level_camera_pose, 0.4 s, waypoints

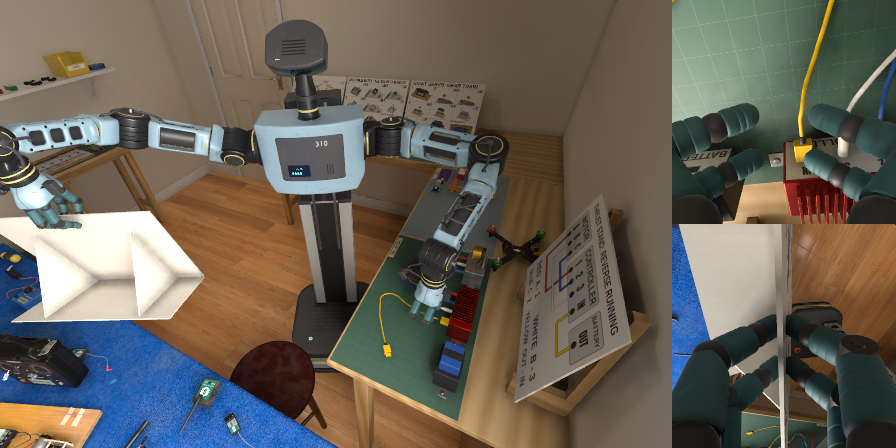R -663 409 584, 0 99 17, 3 -17 98, 0, tips 19 -6 130, 19 6 130, -19 6 130, -19 -6 130. L 192 744 522, -1 100 0, 60 0 80, 29, tips 19 23 109, 19 -23 109, -19 -22 109, -19 23 109. Base. Camera 800, -5 62 78, 100 8 0
R334602396500599517503483598000t500500500i500500500m500500500r500500500 L548686381499600500560500580029t500500500i500500500m500500500r500500500 B500500500

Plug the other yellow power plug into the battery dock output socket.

Rt500528480i500460465m500460463r500541459 L530687373500600500591500541030i500499500r500501500
